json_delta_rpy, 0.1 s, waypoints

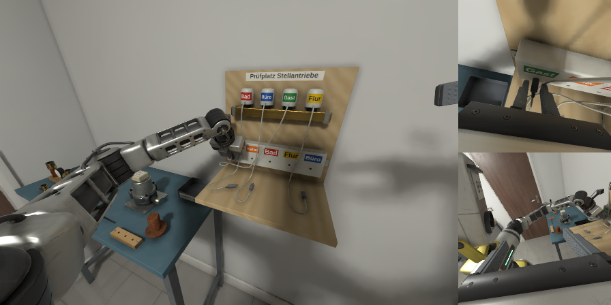R 310 -64 343, -28 93 -25, 96 25 -13, 110. L 592 331 78, 61 11 -78, 17 -99 0, 23. Base. Camera 118 50 342, 77 49 -41, 54 -84 0

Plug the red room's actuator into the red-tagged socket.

{"right": {"position": {"x": -0.2, "y": 0.1, "z": 0.1}}, "left": {"position": {"x": -39.6, "y": -7.7, "z": 15.0}, "rotation": {"roll": 0.0, "pitch": -0.1, "yaw": 0.0}}, "base": {"forward": 0.3, "left": 0.0, "turn_left": 0.0}}
